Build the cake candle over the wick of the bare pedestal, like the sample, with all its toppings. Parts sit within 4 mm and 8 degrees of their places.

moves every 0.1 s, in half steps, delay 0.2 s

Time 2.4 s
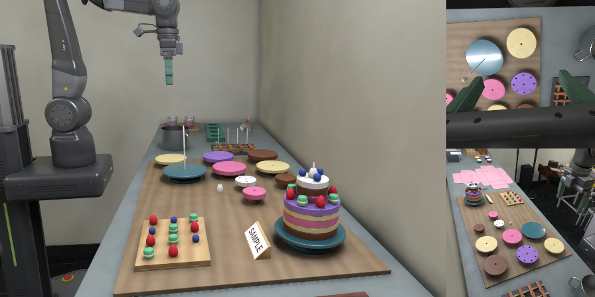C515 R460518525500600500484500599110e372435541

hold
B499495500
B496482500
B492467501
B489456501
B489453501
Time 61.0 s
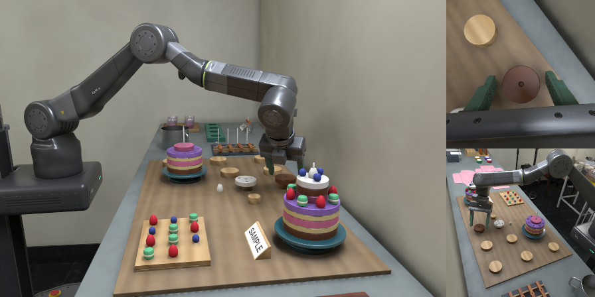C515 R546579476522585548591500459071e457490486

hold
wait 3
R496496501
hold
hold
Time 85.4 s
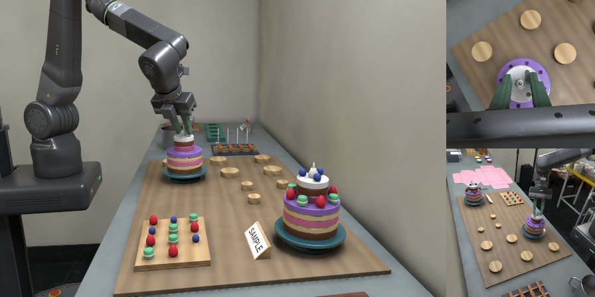C515 R474551494519585550593500464026e401441502

R498474500
R497452493498504500500
R495452466493514503500
R497468436489522506500
R496496420486526507500
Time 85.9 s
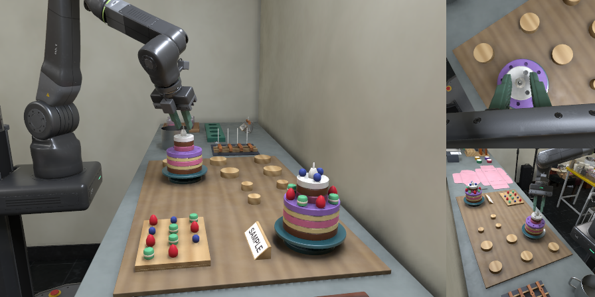C515 R474544493520585548592500461026e396440504

R495522413484530509500
R495534413484530509500
R493538413486530509500
R491540413485530511500
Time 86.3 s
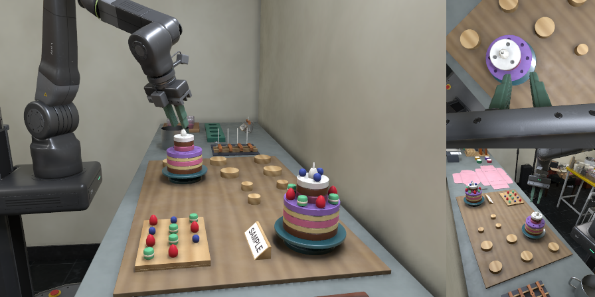C515 R473545474523591534582500443026e397440500

R491540413485530513500
R493538413487530514500
R493538413487530512500
R491540414489530514500
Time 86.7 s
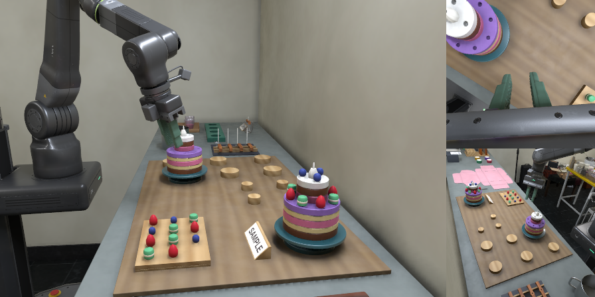C515 R471555452520596518565501424026e404444493

R489540414489530514500
R491538414489530514500
R490536416491530515500
R490536418493530517500
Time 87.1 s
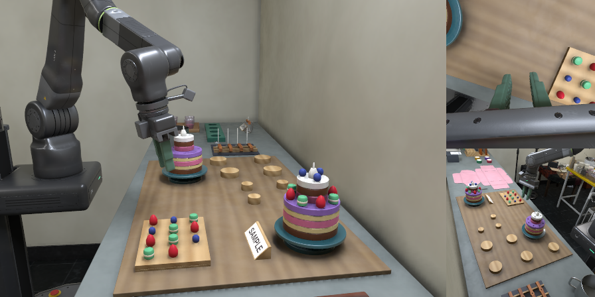C515 R470563435514599508548501412026e412450484

R489536424493528515500
R490528439494522511500
R494518458496516509500
R496508479
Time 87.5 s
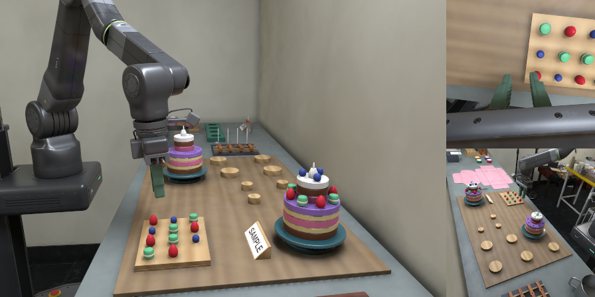C515 R468571417503600502527501404026e419458474

hold
hold
hold
hold
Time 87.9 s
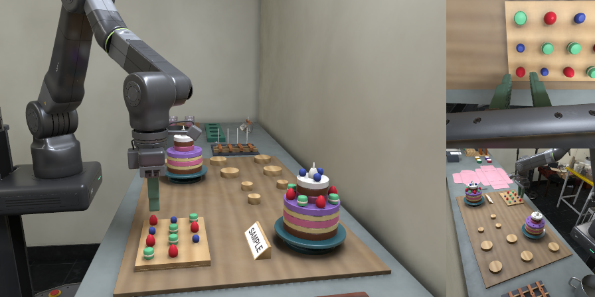C515 R467573413500600500523500403026e421460472

hold
R500520502500500500503
R500540502
R498544502
R498532502
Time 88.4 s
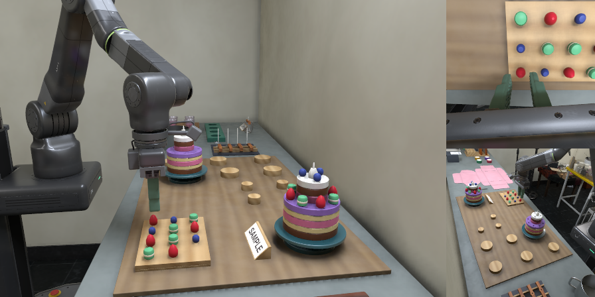C515 R467578413500600500523501403026e423462470

R498518502
hold
hold
hold
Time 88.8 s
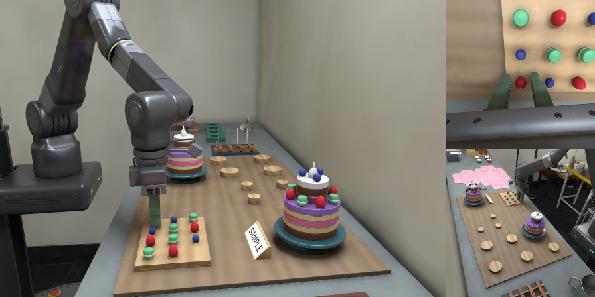C515 R467583413500600500523500403029e424464469

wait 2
R500498502498500500483
hold
R498498502
hold
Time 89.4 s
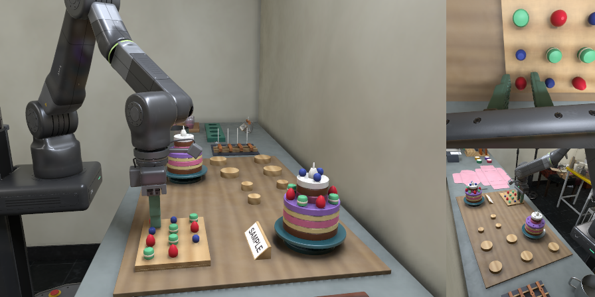C515 R468582413500600500523500403029e424463469

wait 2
R500498502500500500494
hold
R498498502
hold
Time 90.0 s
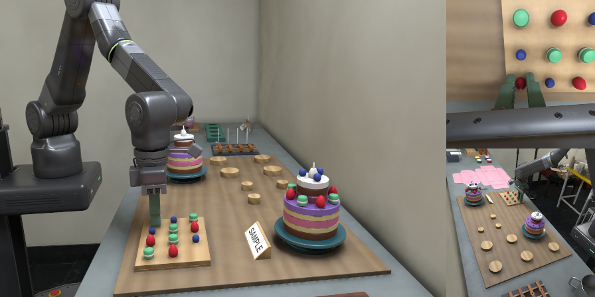C515 R467582413500600500523500403016e424463469

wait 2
R499474506
R501450515
R506440542500502500500
R512442570
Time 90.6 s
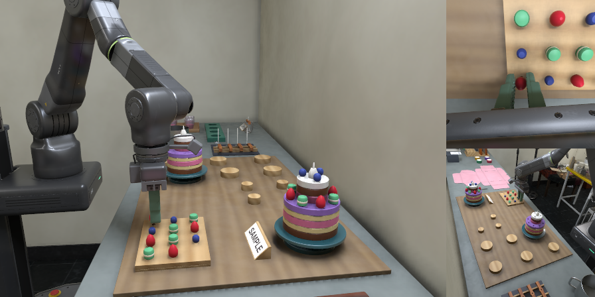C515 R468576415500600500522500403016e422461471

R516446585500502500500
R517452589
R516458591502504500500
R516458591
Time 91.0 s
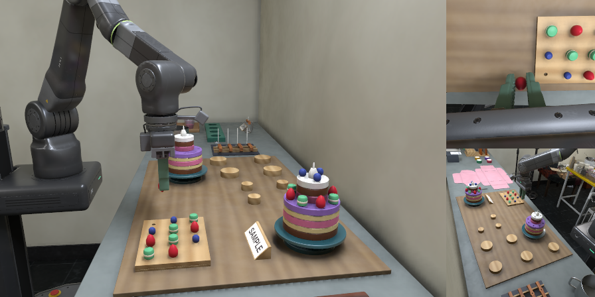C515 R471566431500600499521499402016e417452484

R518458591
R518460593500502500500
R516460591500504498500
R516458591502504498500
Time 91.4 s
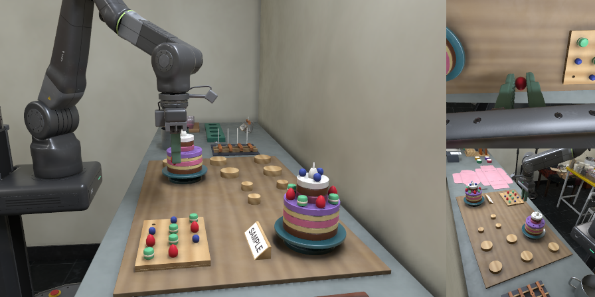C515 R476557451500600499519499402016e412447496

R516458591
R518460591500502500500
R518462593500504500500
R518468593
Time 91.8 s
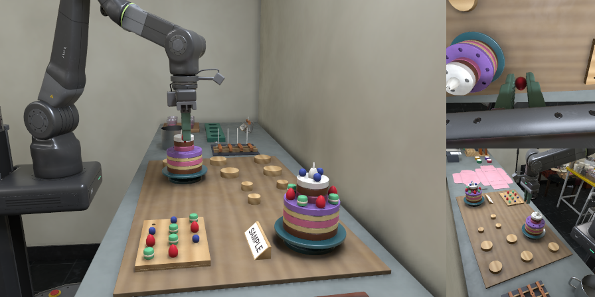C515 R480548471500600500517500401016e407443506

R516488591502502500500
R516508585502502500500
R509526555500502500500
R503534525
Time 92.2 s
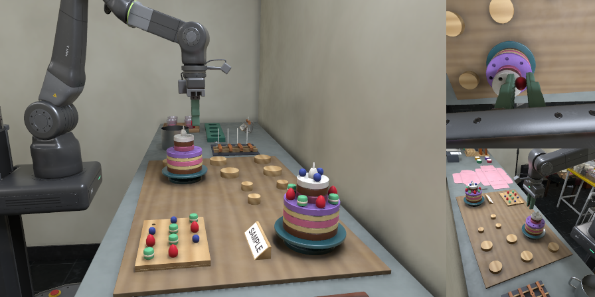C515 R484546493500600500514500401016e405442512

R499524506
hold
R498500500
hold
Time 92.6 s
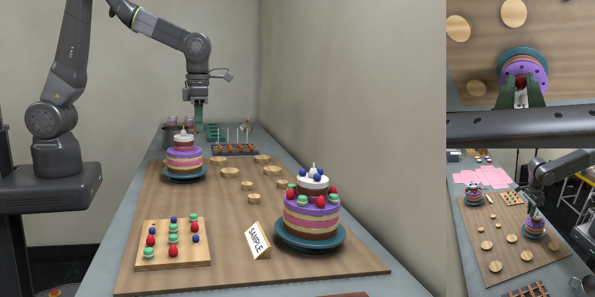C515 R485550495500600500514500401016e408443513

R498502500
R500514500
R502530498
R500540498
R498540500
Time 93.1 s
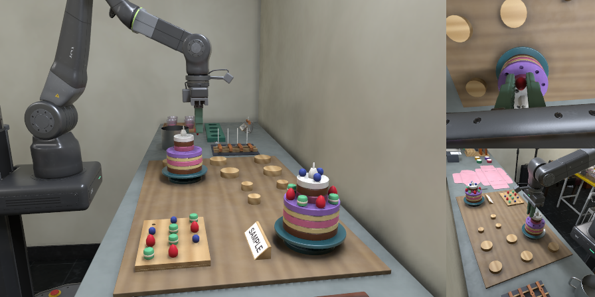C515 R485553494500600500514500401016e410444513

R498530502
R498520502
R498516500
R498514500
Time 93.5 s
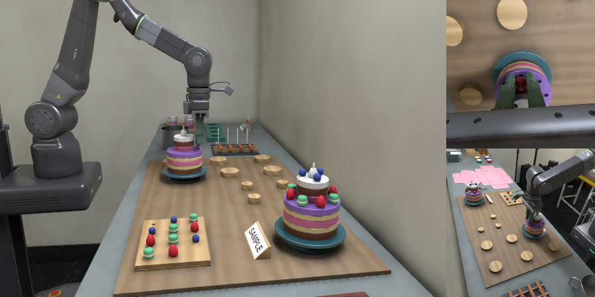C515 R485561494500600500514500401016e414446513

hold
hold
hold
hold
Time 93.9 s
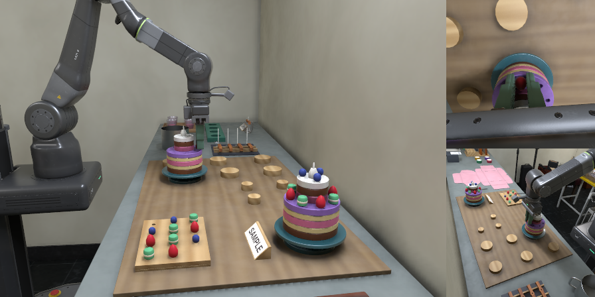C515 R485563494500600500514500401016e415446513

R498502502500500500510
R498502502500500500507
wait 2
R498498500
hold
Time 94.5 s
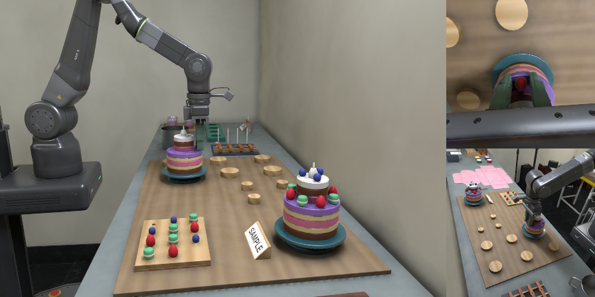C515 R485563494500600500514500401023e415446513

hold
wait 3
R498470500
R499440496
R498420479500494500500
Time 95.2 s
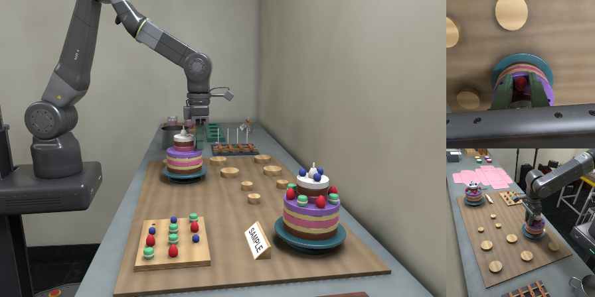C515 R485561494500600500514500401023e414446513

R498418457500486500500
R500448429500480500500
R500488406500474500500
R502522396500470500500
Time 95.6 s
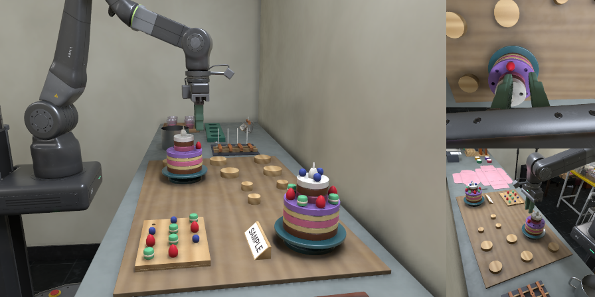C515 R485546482500600500526500403023e408443510

R502538398500470500500
R502544400500470500500
R501544402498470500500
R501542402498472500500
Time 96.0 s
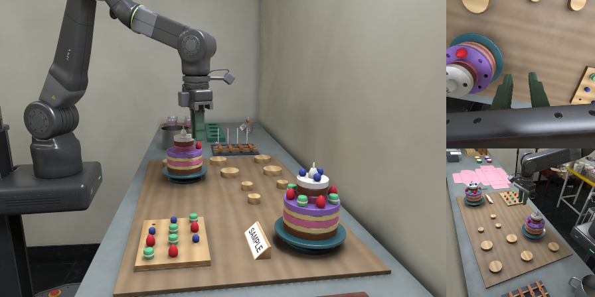C515 R486554459500600501548501412023e416448500

R499542402500472500500
R499544402500470500500
R501544404498470500500
R500542406498472500500
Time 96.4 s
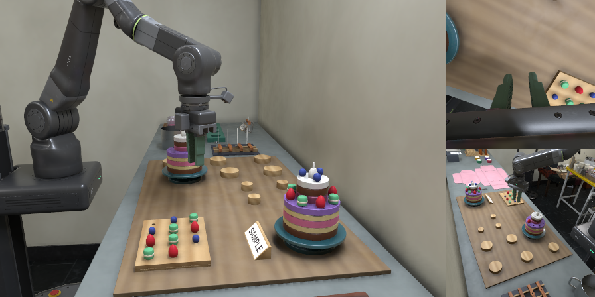C515 R487564437499600501566501425023e424455488

R500538408498474498500
R500532427498478498500
R500522449498484500500
R499510475
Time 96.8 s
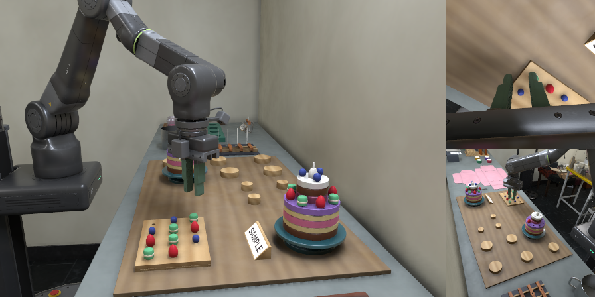C515 R487572419500600500579500438023e430464475

R497500493500498500500
hold
hold
hold
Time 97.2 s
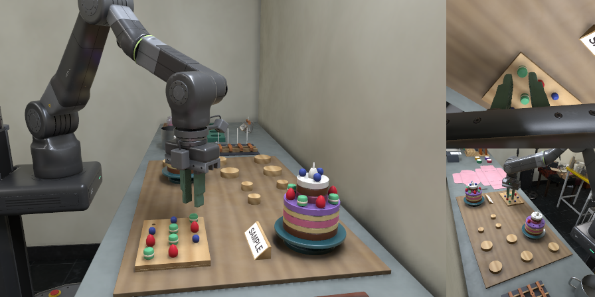C515 R487573417500600500580500440023e431466473

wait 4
R500518502500500500506
R504540501
R502544500
R500532502
R498516502
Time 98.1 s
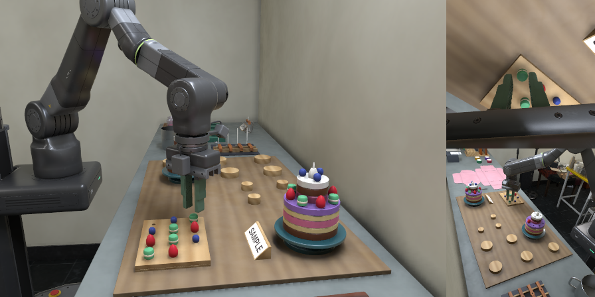C515 R488580417500600500580501440029e434470471

R498504502
hold
hold
hold
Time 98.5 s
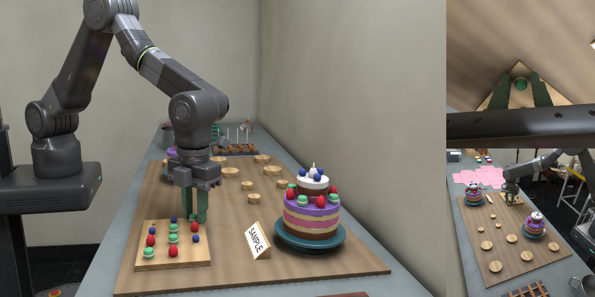C515 R488582417500600500580501440029e435471471

hold
R498498502500500500484
hold
hold
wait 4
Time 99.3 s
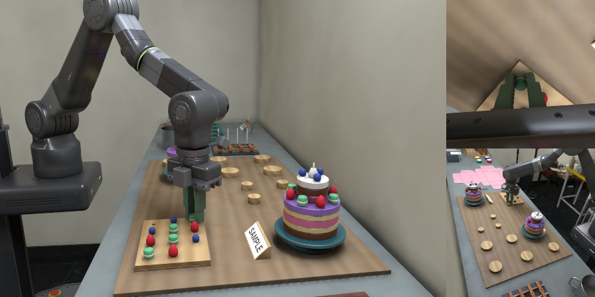C515 R488582417500600500580501440017e435471471

R498496502498500500494
hold
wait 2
R499472506
R496446518
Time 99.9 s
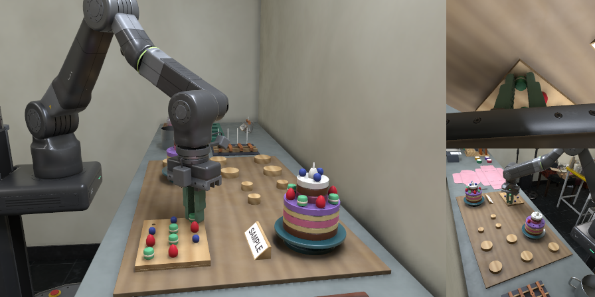C515 R488582417500600500580500440017e434470471

R492434547
R491436574
R492442590
R489448596502500500500
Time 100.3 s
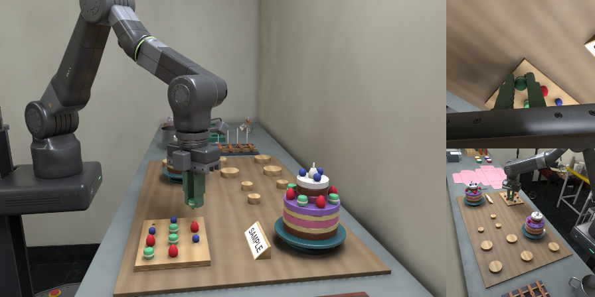C515 R487570426500600499580500440017e429461479

R489452598
R489452598
R490452598
R491452596
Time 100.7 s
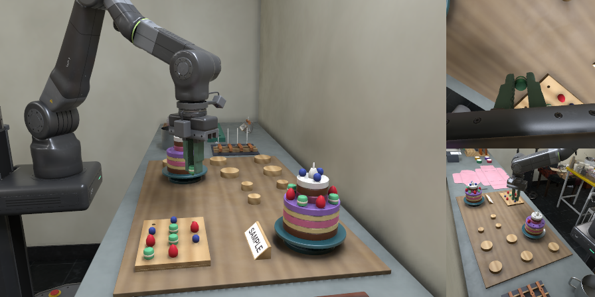C515 R485560445500600500580500440017e420452493

R489452596
R489452598
R490452598
R490454598
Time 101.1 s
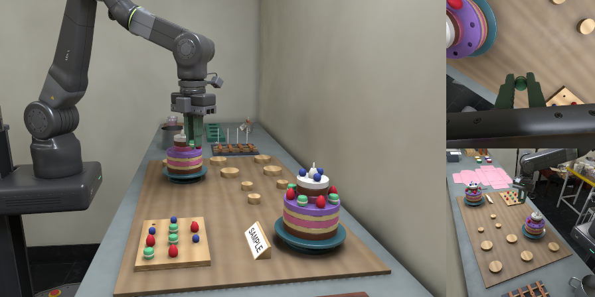C515 R483548469500600500580500440017e410445504

R489458598
R489468598
R490502592
R492534580
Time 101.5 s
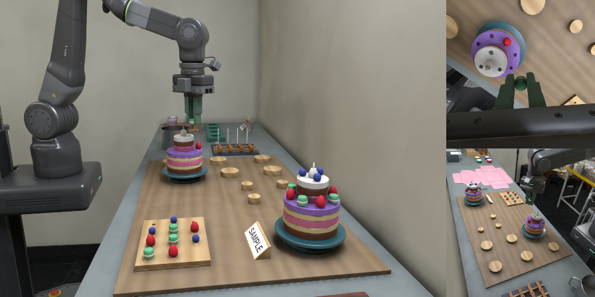C515 R482540488500600500580500440017e401441512

R494550550
R496548520
R499528504
hold
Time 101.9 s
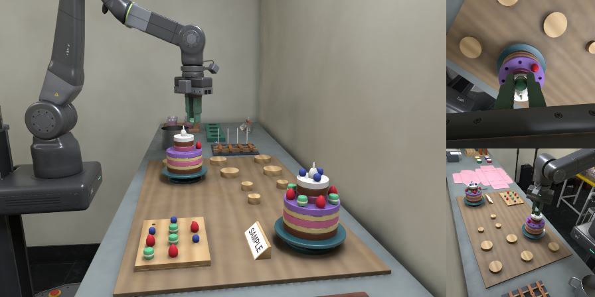C515 R480548502499600500580500440017e403441516

R498498500
hold
hold
hold
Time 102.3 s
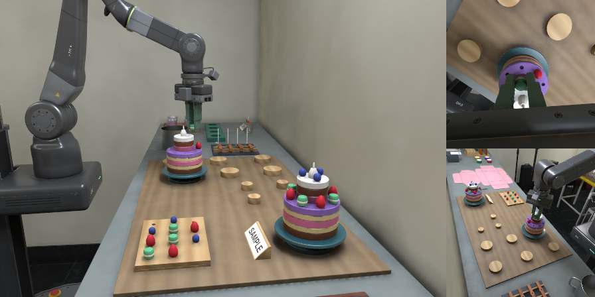C515 R480550502500600500580500440017e404441516

R498500498
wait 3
R500516500
R500532502
R500540502
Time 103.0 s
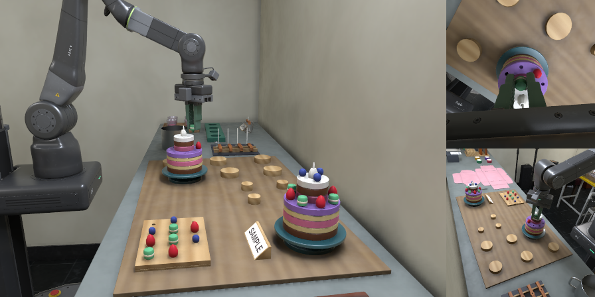C515 R480553502500600500580500440017e405442516

R500538500
R498532500
R498522500
R498516502
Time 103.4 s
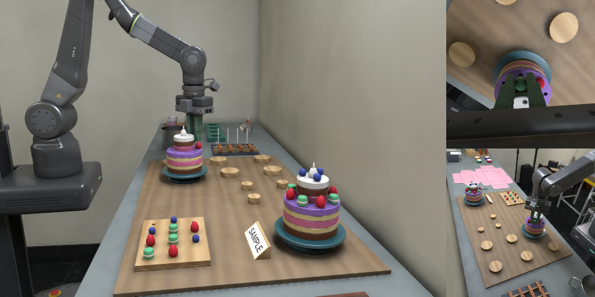C515 R481561502500600500580500440017e410444516

R498514502
hold
R498500500
hold
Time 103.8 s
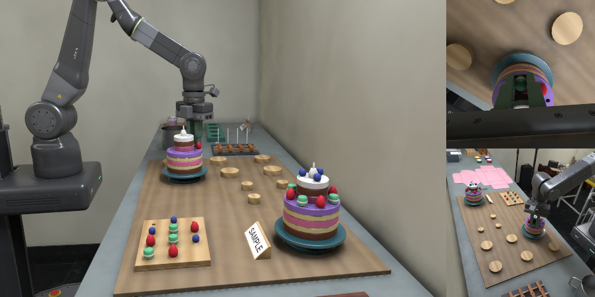C515 R481563502500600500580500440017e411445516

hold
R498500500500500500510
R498500500500500500507
hold
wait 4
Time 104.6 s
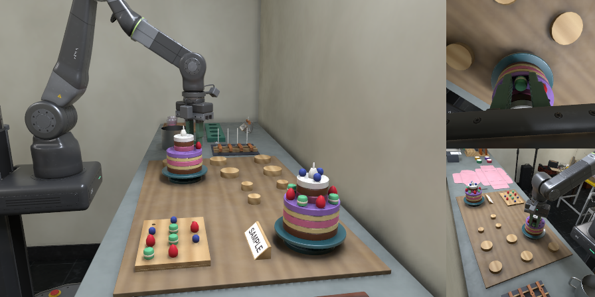C515 R481563502500600500580500440024e411445516

hold
R498474500
R498444500
R498420498
R500408490500498500500
R500412467500492500500
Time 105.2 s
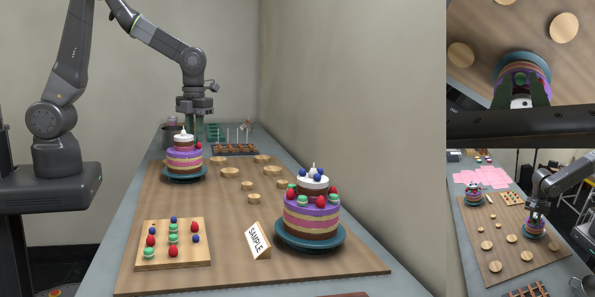C515 R481555502500600500580500440024e405442516

R501428443500486500500
R505466424500482500500
R508502410500478500500
R509526404500478500500
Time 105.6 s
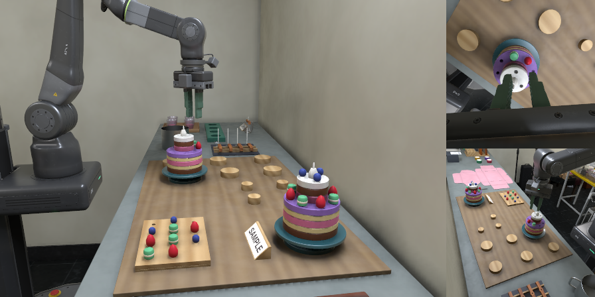C515 R481538493500600500584500446024e400440512

R507536405498478500500
R504540407498478500500
R506540409498478500500
R506540409498478500500
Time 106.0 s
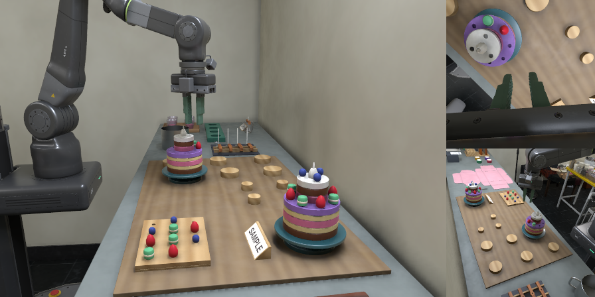C515 R483545469500600500593500463024e409444504

R506540409500478500500
R506540407500478500500
R506540407498478500500
R506538409498478500500
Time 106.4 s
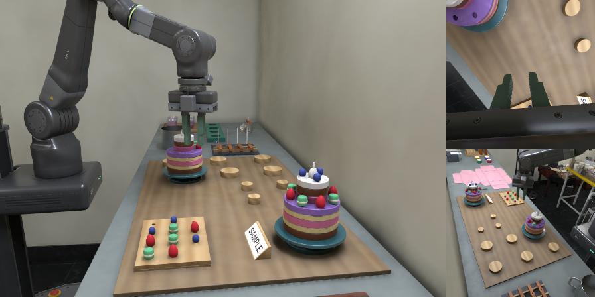C515 R485553451500600501597500478024e419450493

R506538411498480500500
R506540409498480500500
R506540409500478498500
R506538411500478498500
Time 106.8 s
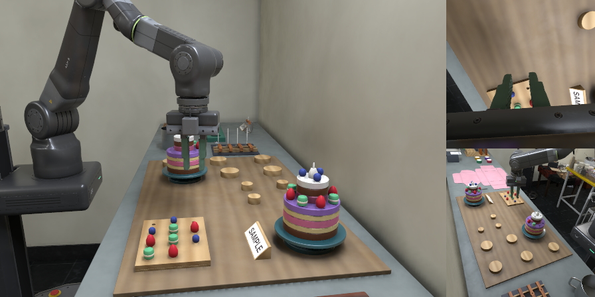C515 R487562430500600500600500494024e427459481

R504534417498480500500
R505528434498484500500
R503520454498488500500
R498508477
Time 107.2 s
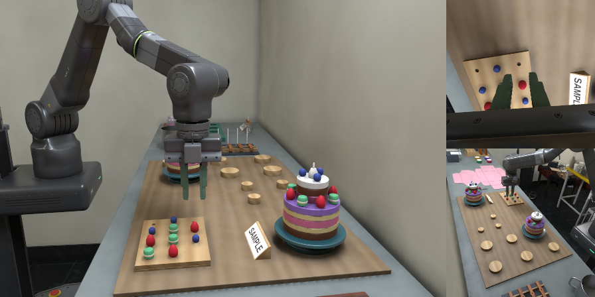C515 R488571411500600500599500510024e432470469

R499500496
hold
R498498502500500500500
R498502502500500500504
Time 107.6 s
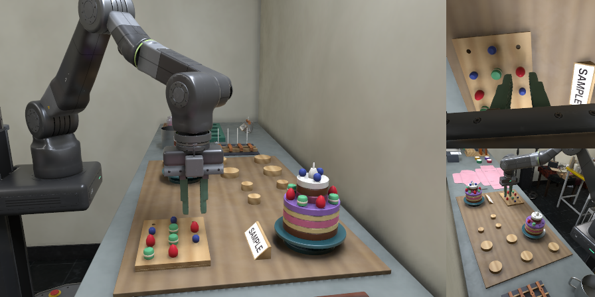C515 R489573406500600500599500514024e433472467

R498520502
R495538503
R496542501
R498532502
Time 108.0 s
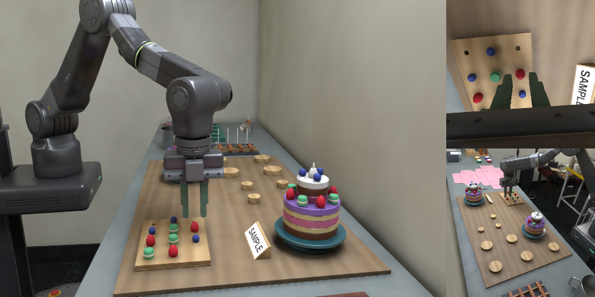C515 R489578406500600500599500514028e434473466

R498518502
hold
hold
hold
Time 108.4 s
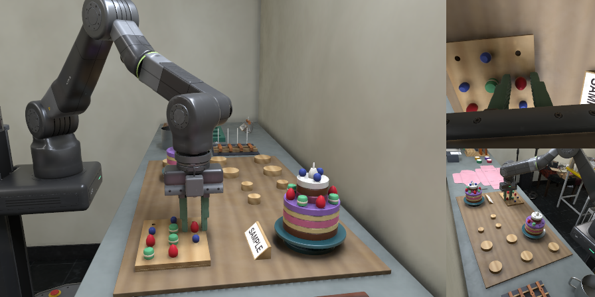C515 R488583406500600500599500514028e436475465

hold
hold
R497496504
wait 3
R500498502500500500484
hold
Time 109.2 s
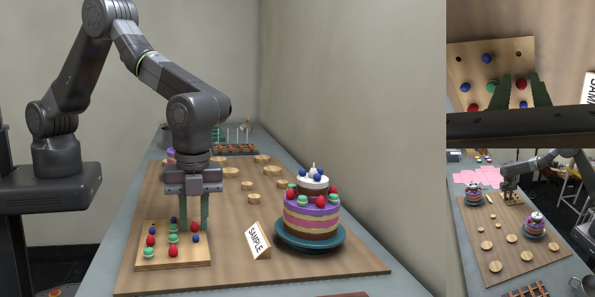C515 R488582406500600500599500514028e435475465

R498498502
hold
hold
hold
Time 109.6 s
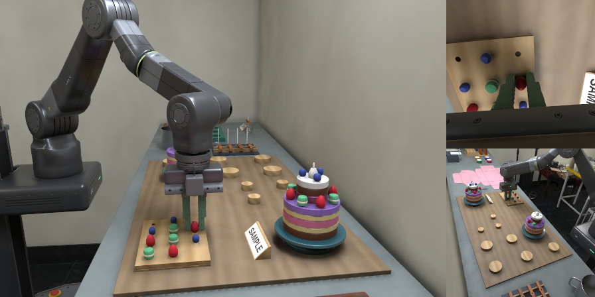C515 R488582407500600500599500514016e436475465

R498498502500500500494
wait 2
R498472502
R497444505
R495424524
R491420545
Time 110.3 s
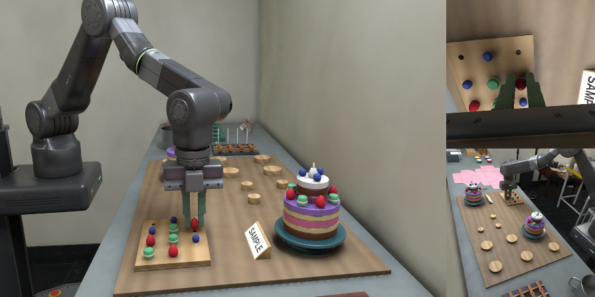C515 R488576407500600500599500514016e434472467

R487426567
R484440580
R484454591
R483462595
